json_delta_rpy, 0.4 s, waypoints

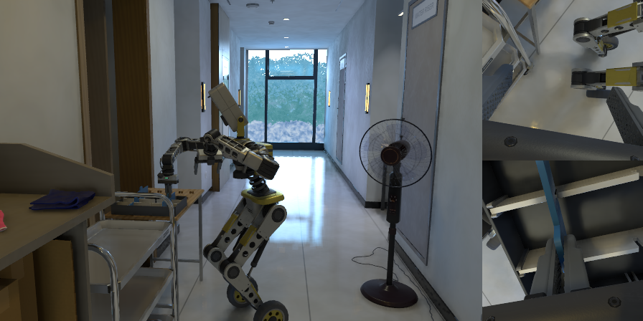R 387 -226 769, 0 0 -100, 85 -53 0, 6. L 309 190 974, -7 -54 -84, -99 14 -1, 99. Base. Camera 970 1934 1312, -43 -89 -15, -90 43 0

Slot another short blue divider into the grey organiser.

{"right": {"position": {"x": 0.2, "y": 0.2, "z": -25.6}, "rotation": {"roll": 0.0, "pitch": 0.1, "yaw": 0.0}, "grip": 0.00}, "left": {"position": {"x": -0.1, "y": 0.0, "z": 0.0}}}
